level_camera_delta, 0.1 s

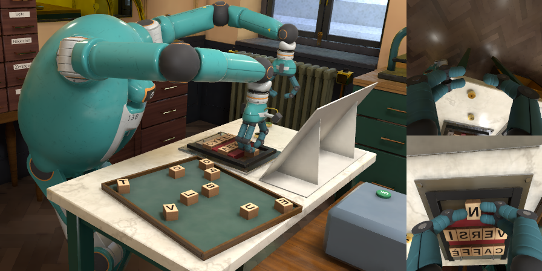R 172 493 1247, 0 100 -1, -63 0 -78, 20, tips 0 -20 130, 12 17 131, -12 17 131. L 313 442 1667, 0 100 0, 92 1 -39, 28, tips 0 23 130, 12 -22 131, -12 -22 131. Base. Camera 523, 2 34 94, 100 -6 0

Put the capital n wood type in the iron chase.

R501503500500500500485t500510494i500492496m500492496 L500500500500500500499t500501500i500500500m500500500 B500500500
